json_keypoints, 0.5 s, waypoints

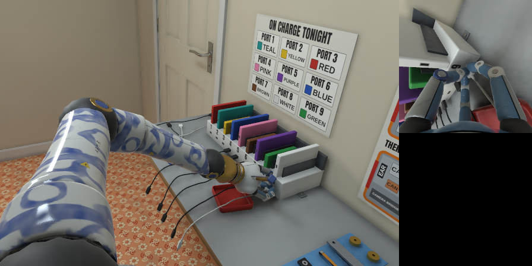R 617 364 813, 84 -1 -55, -55 0 -84, 3, tips 0 1 142, 13 5 145, -12 6 145. Base. Camera 90 -160 1367, 42 78 -47, 89 -45 4
{"arm": {"points": [516.2, 365.2, 878.7, 622.9, 364.4, 822.5, 610.3, 364.4, 803.4], "thumb": [0.0, 0.8, 141.9], "index": [12.9, 4.7, 145.1], "middle": [-12.5, 6.0, 144.9]}, "base": [0.0, 0.0, 0.000]}

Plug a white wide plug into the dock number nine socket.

{"arm": {"points": [517.9, 365.0, 877.1, 625.8, 364.2, 822.9, 611.3, 364.2, 800.6], "thumb": [0.0, -1.5, 142.0], "index": [14.2, 5.7, 145.3], "middle": [-13.8, 7.1, 145.1]}, "base": [0.1, 0.0, 0.000]}
